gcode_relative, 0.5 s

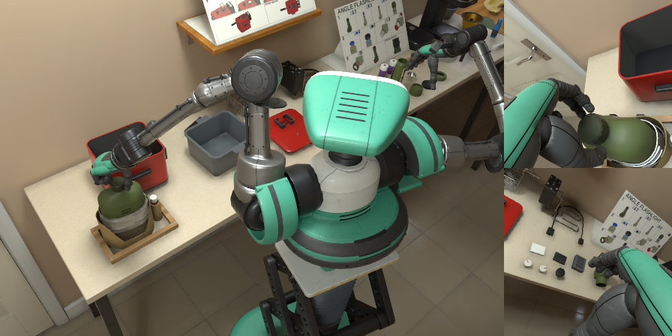R 322 -491 1183, 0 0 -100, 100 0 0, 96, tips 15 -12 123, 21 106 124, 4 106 125, -13 107 122, -28 104 102. L 325 493 1090, 1 0 -100, -75 -66 -1, 48, tips 15 -15 124, 24 -78 125, 6 -78 126, -10 -40 66, -22 -39 60. Base. Camera -542 520 1985, 62 -31 -72, -41 -91 3

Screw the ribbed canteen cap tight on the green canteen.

T2 G91 G1 X-0.3 Y-0.5 Z0.9 A-0.3 B0.6 C29.4 S48.6
